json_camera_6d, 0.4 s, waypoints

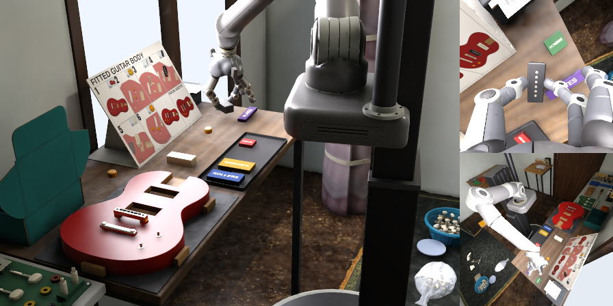R -22 -183 2109, -7 80 60, 88 -24 42, 29, tips 0 -28 175, 30 94 176, 0 25 177, -30 98 175. Base. Camera 855, -3 -89 -45
{"arm": {"position": [-0.022, -0.183, 2.109], "rotation": [-0.477, -0.553, 0.683, 0.876, -0.239, 0.419], "gripper": 0.029, "thumb": [0.000, -0.028, 0.175], "index": [0.030, 0.094, 0.176], "middle": [0.000, 0.025, 0.177], "ring": [-0.030, 0.098, 0.175]}, "base": [0.000, 0.000, 0.000]}

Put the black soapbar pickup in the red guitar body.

{"arm": {"position": [-0.039, -0.181, 2.045], "rotation": [-0.513, -0.619, 0.595, 0.846, -0.249, 0.471], "gripper": 0.014, "thumb": [0.000, -0.011, 0.170], "index": [0.030, 0.094, 0.176], "middle": [0.000, 0.000, 0.168], "ring": [-0.030, 0.097, 0.176]}, "base": [0.000, 0.000, 0.000]}
